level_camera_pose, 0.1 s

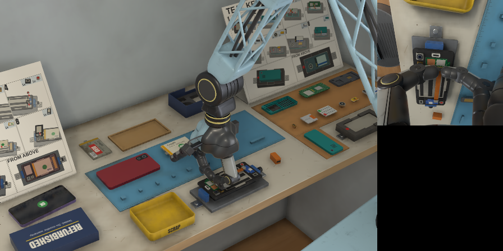R 78 983 1212, -1 100 0, -62 -1 79, 3, tips 0 -15 158, 30 122 160, 0 12 161, -30 118 163. Camera 1872, 1 56 83, 100 -1 0
R519746553499600500438499579003t500500500i500500500m500500500r500500500

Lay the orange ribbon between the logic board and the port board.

R519746553499600500438499579006t500498500i500500499m500502500r500500501
